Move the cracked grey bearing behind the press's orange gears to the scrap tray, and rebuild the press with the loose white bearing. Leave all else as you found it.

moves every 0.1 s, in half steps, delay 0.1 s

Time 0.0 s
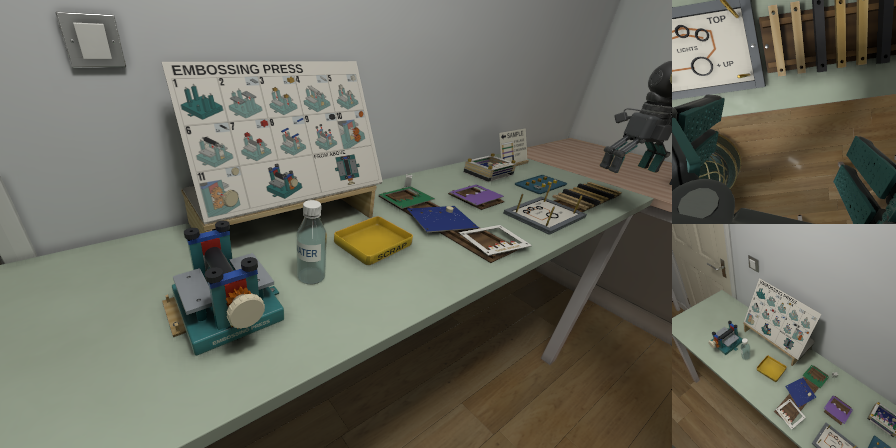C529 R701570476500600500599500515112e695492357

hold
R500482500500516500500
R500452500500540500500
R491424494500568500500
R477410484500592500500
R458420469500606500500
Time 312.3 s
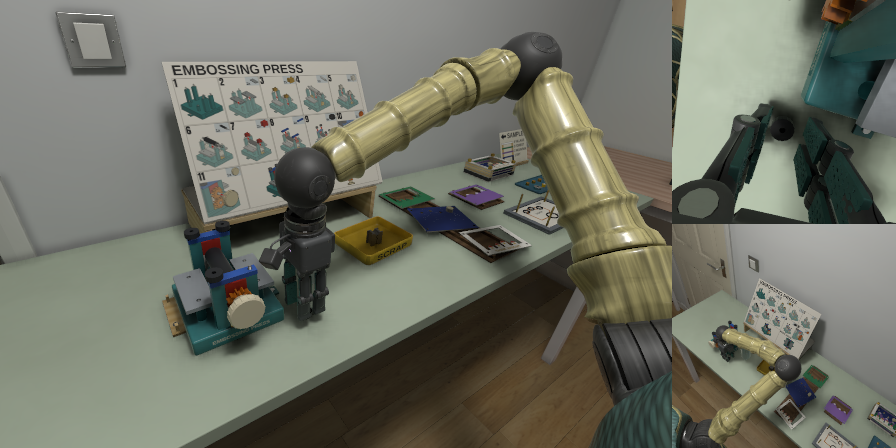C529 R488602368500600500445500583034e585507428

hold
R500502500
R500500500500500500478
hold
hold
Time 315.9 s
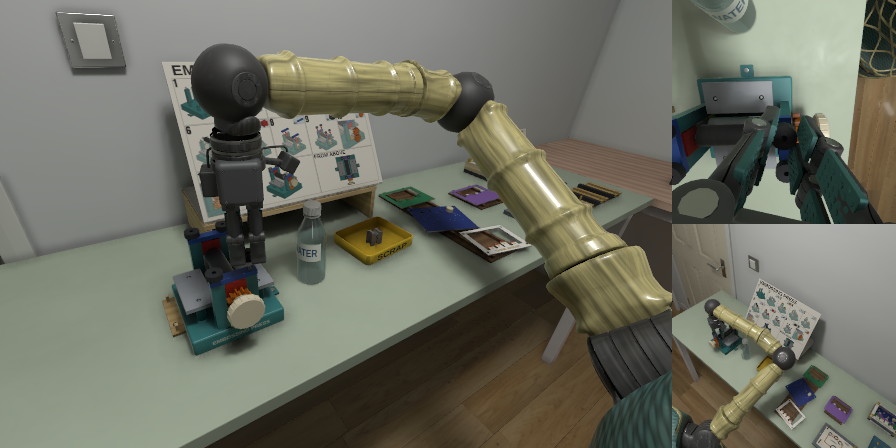C529 R467569361500600500529500404021e562525433

R502500498500500500500
hold
R500500500
R500504500
R500506500
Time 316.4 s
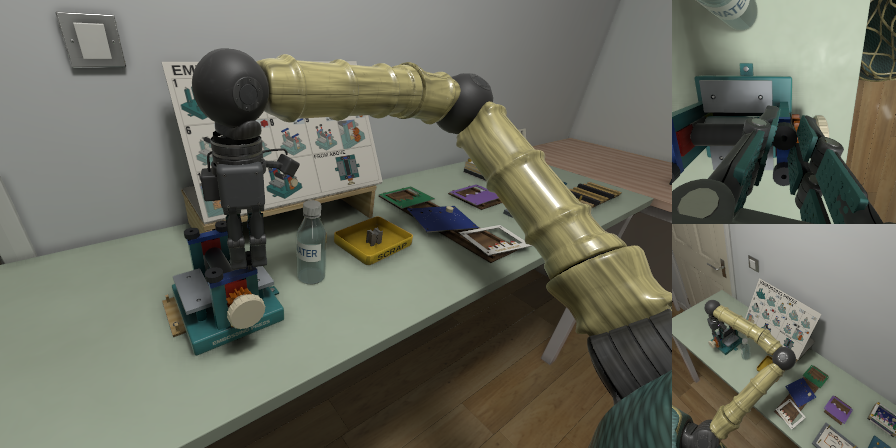C529 R467570361500600500529500404021e562525433

R500508500
R500508500
R500508498
R500508498
R500506500
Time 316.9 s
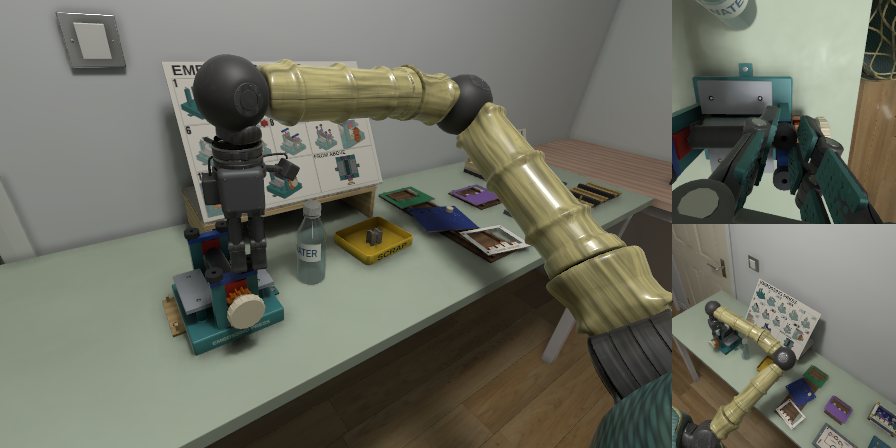C529 R467572361501600500529500404021e562525433

hold
hold
R500504500500544500500
R500504500500590500500e512476490
R500504500500608500500
R500504500500608500500e514468485
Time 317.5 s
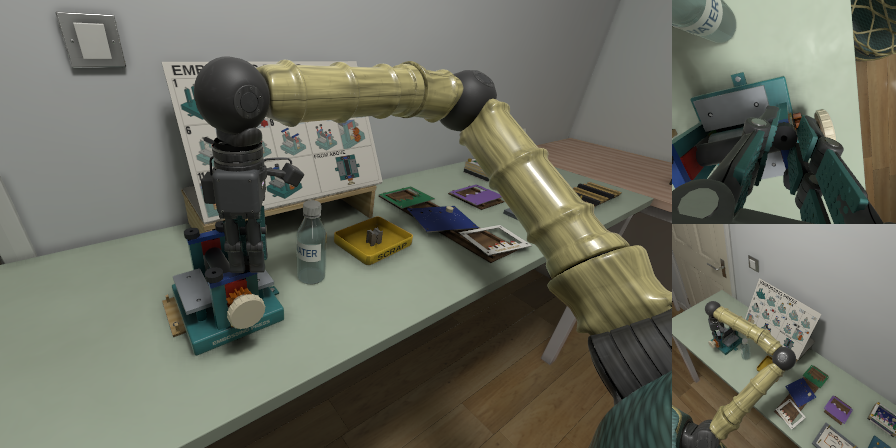C529 R467572361500600499486500401021e564521431

R500504500502608500500
R500504500502610500500e513466483
R500504500502610500500
R500504500502610500500e514462477
R500504500502608500500
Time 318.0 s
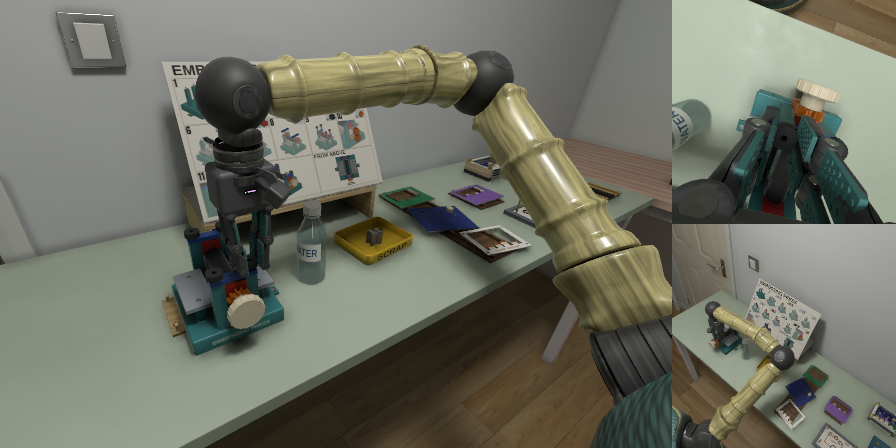C529 R467572361500600500408500460021e568511426

R500504500500608500500e514460473
R500504500500610500500
R500504502502612498500e512454467
R500504500502614498500
R500504500500612500500e513452459
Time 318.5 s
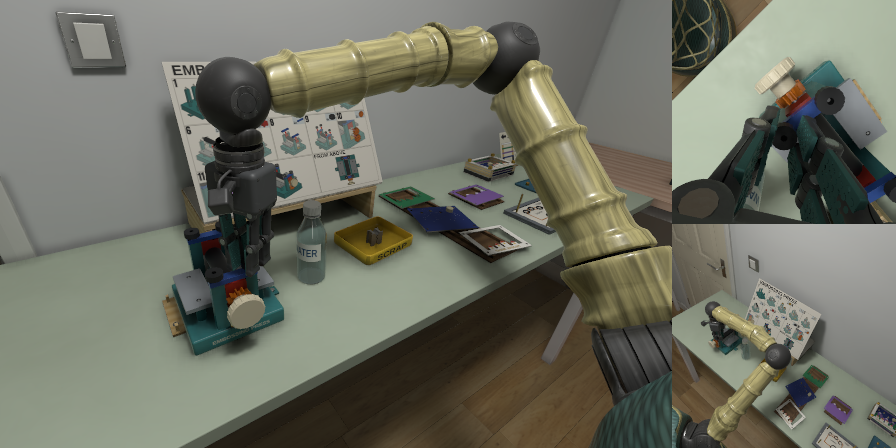C529 R467572361500600500419500558021e572499418

R500504500500614500500
R500504502500616498500e513446447
R500504502502618498500e512446441
R500504500502620498500
R500504500502618500500e511442425
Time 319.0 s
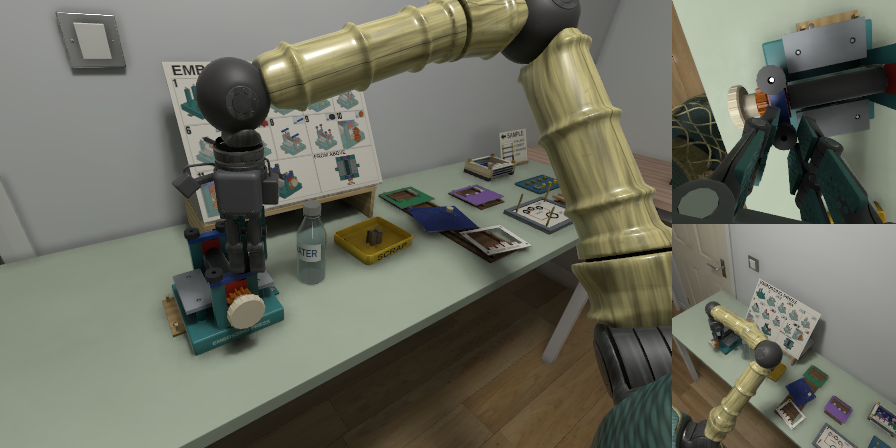C529 R467572361500600499514501599021e576485403

R500504500502620500500
R500504502500620500500e506442410
R500504502502620498500e503446404
R500504502502620498500
R500504500502620500500e496452387
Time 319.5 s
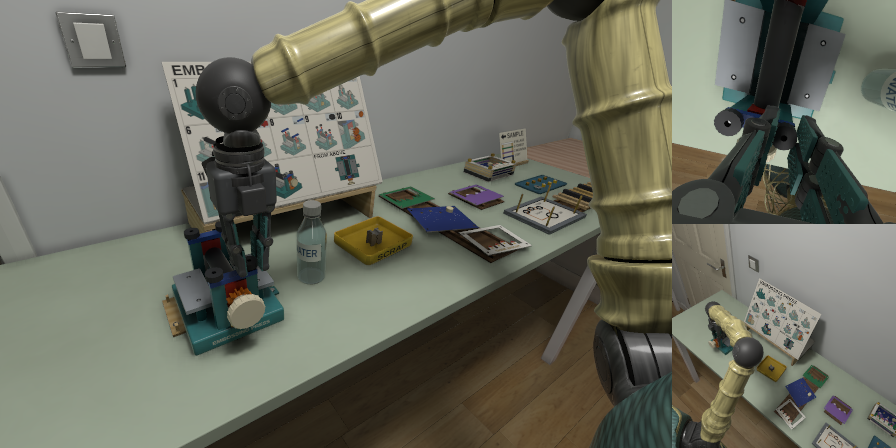C529 R467572361500600499595500531021e578470379

R500504500502620500500
R500504502502618498500e485464379
R500504502502620498500
R500504502502620498500e477480372
R500504500502618498500
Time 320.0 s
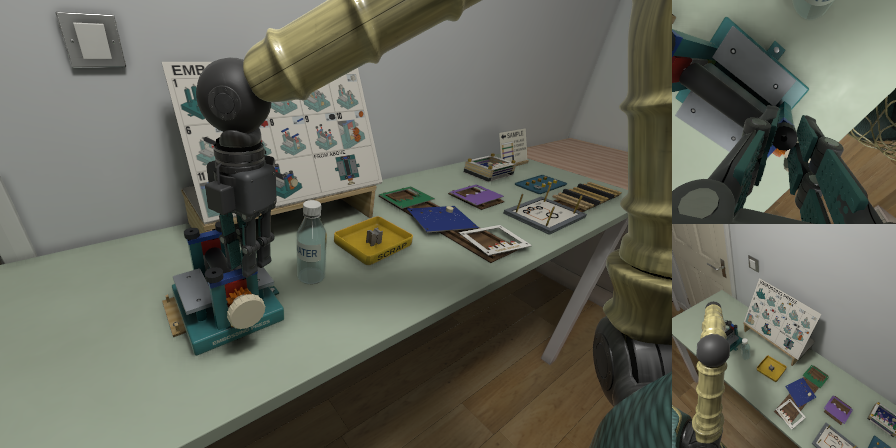C529 R467572361500600499569500427021e575461347

R500504502502620498500e467496370
R500504502502616498500
R500504502502578498500e472508413
R500504502502532498500
R500504502
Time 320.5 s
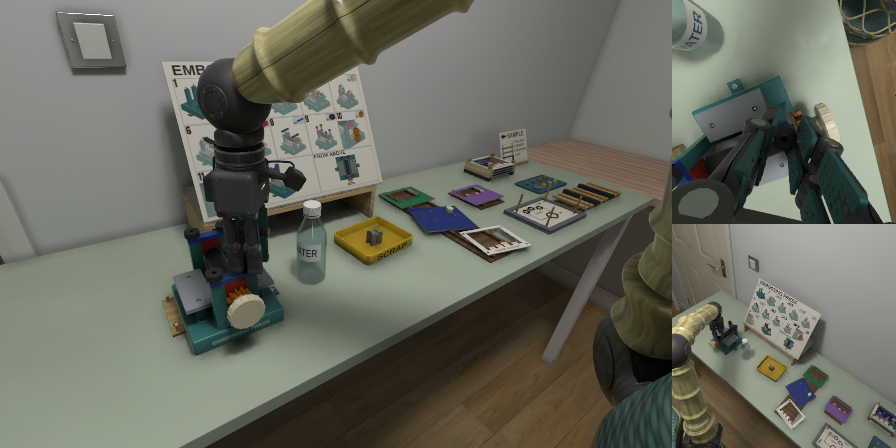C529 R467572361500600499485499401021e569462323

hold
R500504502502500500511
R500502502502498500500
R500502500502492500500e494502491
R500498498500456500500
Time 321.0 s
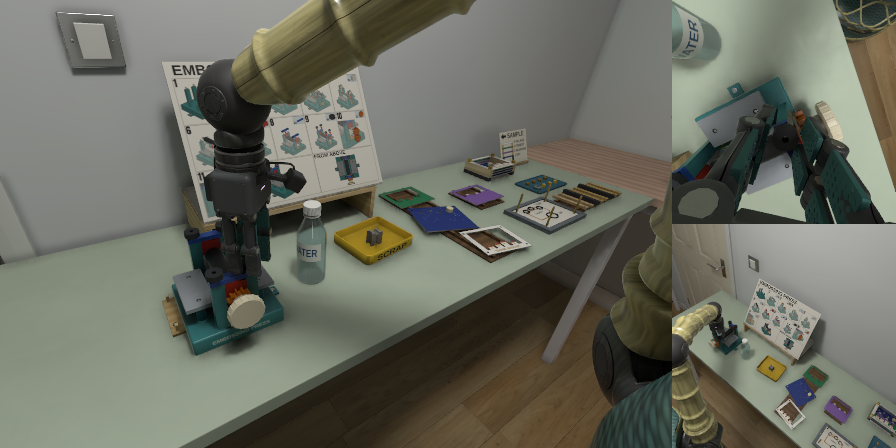C529 R467572361500600500485500401032e568462322

R499498496500410500500
R500498502500386500500e528496615
R500500502500382500500
R500500498500382500500e524510624
R500500498500382500500e520518626
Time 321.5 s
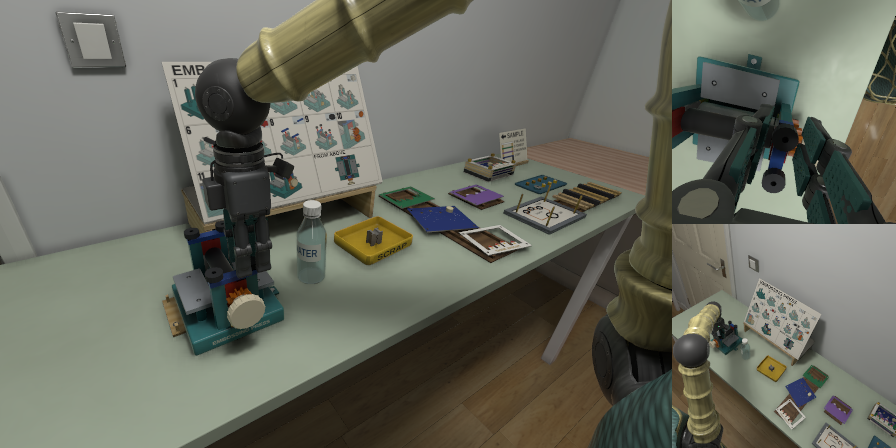C529 R467572361500600500568500426032e575462350

R500500500500384500500
R500500500500382498500e511534620
R500498498500382498500
R500500500498382500500e504546613
R502500500498382500500e501552609
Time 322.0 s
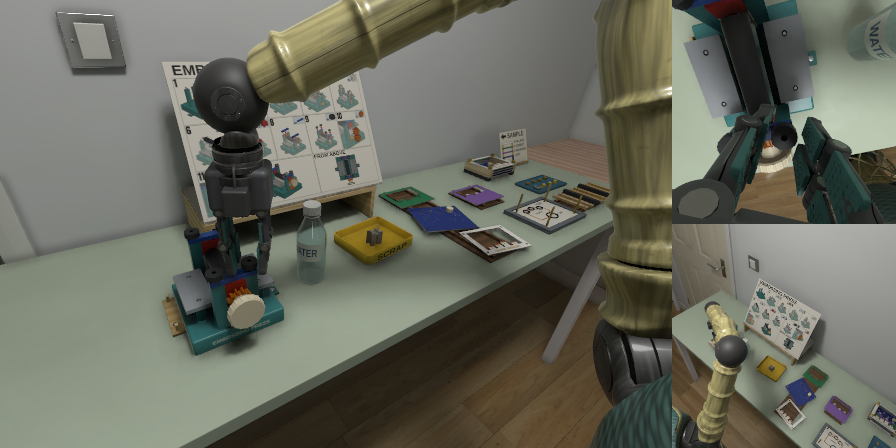C529 R467572361500600500596500529032e578471381

R500500500500384500500
R500500498500382500500e492558591
R500500498500384500500
R500502500500382500500e487560577
R500502500500382498500
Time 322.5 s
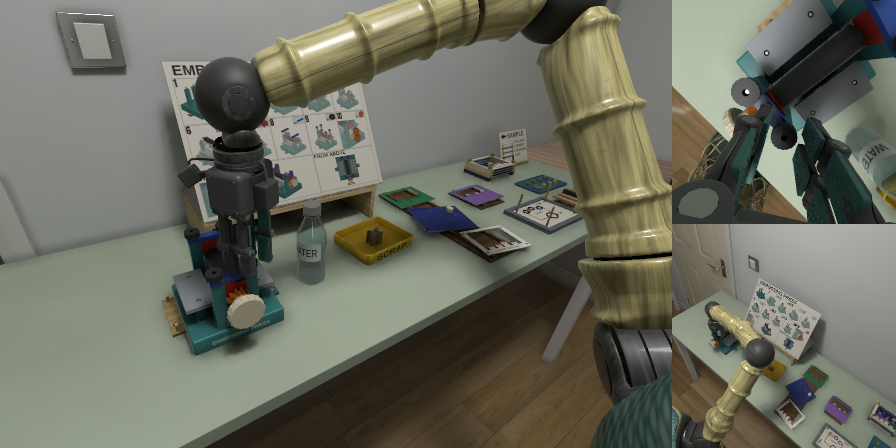C529 R467572361500600500516500599032e576486405

R500500500500384498500e485558562
R500500498500388500500
R500500498500396500500e486550545
R500500498500406500500
R500500500500408500500e492528522
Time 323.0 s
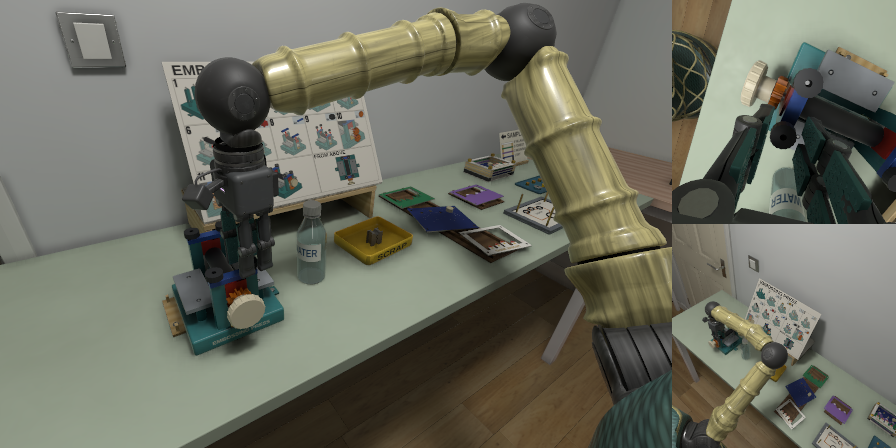C529 R467572361500600500423500564032e572500418

R502500500500404500500
R501500496500398500500
R500502498500394498500e483542529
R498500500500392498500
R498500500500394500500
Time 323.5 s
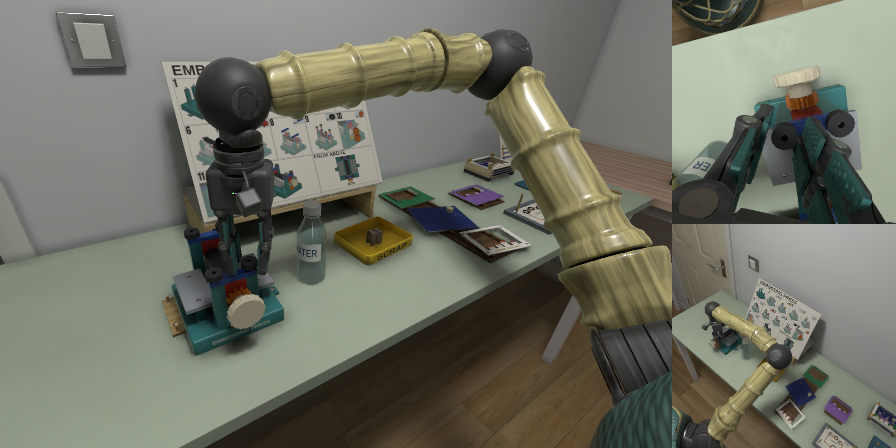C529 R467572361500600500403500474032e568509425

R502500498500392500500e486542525
R502500498500392500500
R500502500500394500500
R500500498500392500500e485536519
R500498498500392498500
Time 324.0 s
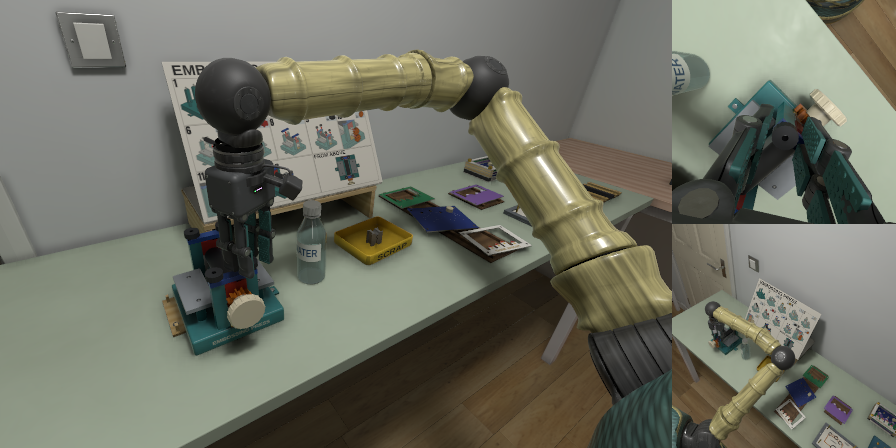C529 R467572361500600500471500404032e565520431

R498500500500400498480
R500502500500440500500e492522510
R502502498500492500500
R500502500500546500500
R500502500500586500500e512474490
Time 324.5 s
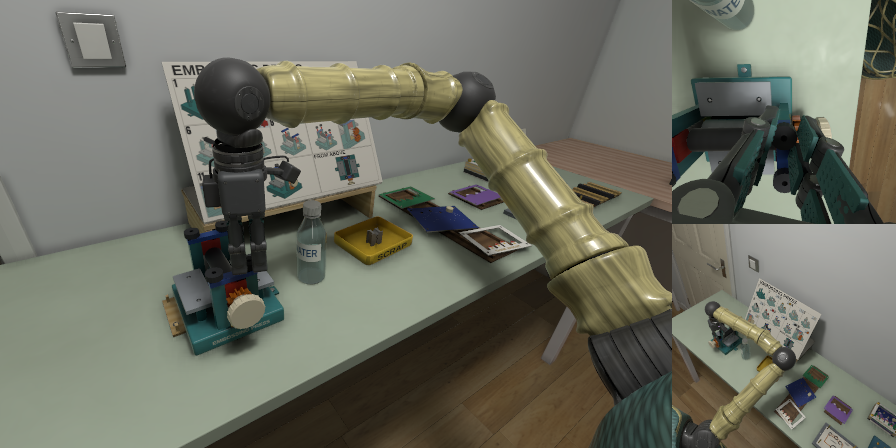C529 R467572361500600500521500402021e563522432

R500502500500606500500
R500502500500608500500e513466483
R500502500500610500500
R500502500500608500500e513466479
R500502500500608500500
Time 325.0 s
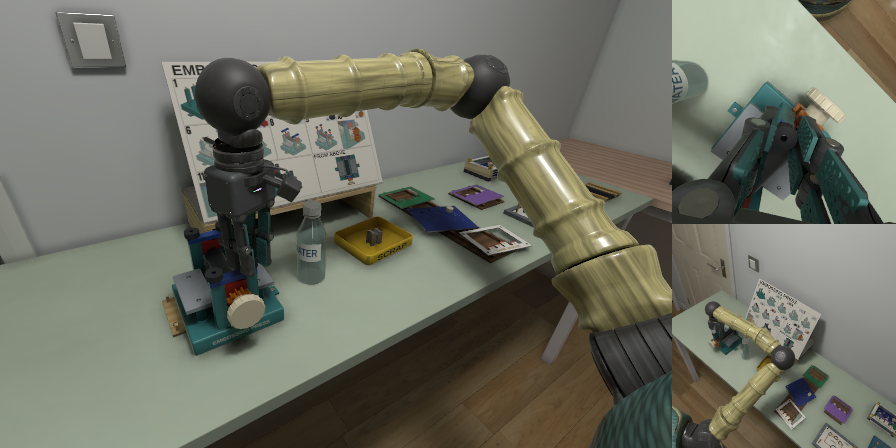C529 R467572361500600500430500428021e567513428

R500502500500608500500e514462475
R500502500502608500500
R500502500500608500500e513458471
R500502500500608500500
R500502500502610498500e512454463
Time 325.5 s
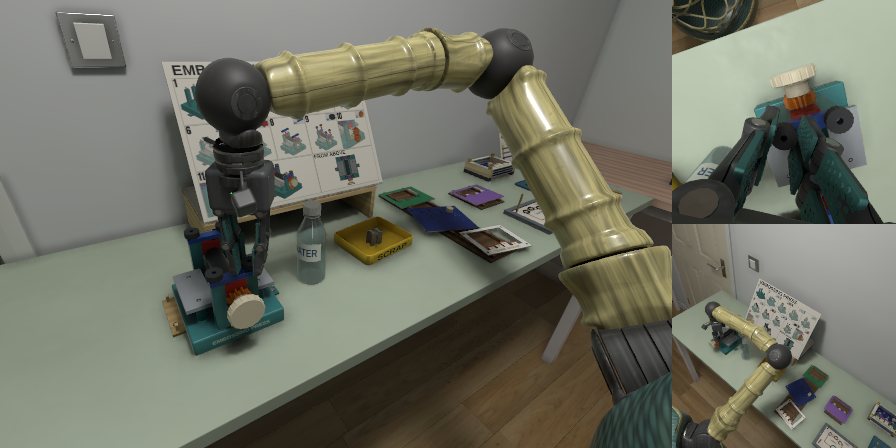C529 R467572361500600499402500522021e571502420

R500502500502614498500
R500502500502612500500e514448453
R500502500502614500500
R500502500500616500500e514444441
R500502500500618500500
